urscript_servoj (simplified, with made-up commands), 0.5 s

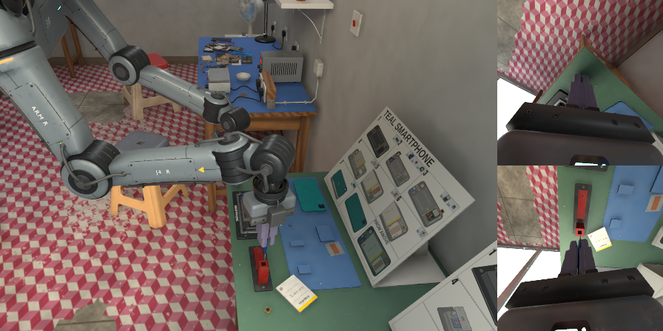R joints 15 9 16 88 18 -106 47, 486 -432 147, 0 1 -100, 99 14 0, 7. L joints 29 -13 -30 46 -21 -74 -15, 505 -56 17, 2 -5 -100, 93 37 0, 2. Torso joints 583. Base. Camera 303 -944 721, 21 79 -58, 97 -24 3
right: servoj([0.2611, 0.1599, 0.2733, 1.5371, 0.3123, -1.8499, 0.8266])
right: rq_move(235)
left: servoj([0.5119, -0.2327, -0.5177, 0.7974, -0.3707, -1.2954, -0.2688])
left: rq_move(250)
set_torso([0.583])
set_base([0.000, 0.000, 0.0000])

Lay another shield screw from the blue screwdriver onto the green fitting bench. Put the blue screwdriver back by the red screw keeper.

right: servoj([0.2599, 0.1653, 0.2620, 1.5314, 0.3167, -1.8447, 0.8396])
right: rq_move(237)
left: servoj([0.5112, -0.2304, -0.5282, 0.7874, -0.3622, -1.2741, -0.2692])
left: rq_move(215)
set_base([0.000, 0.000, -0.0005])
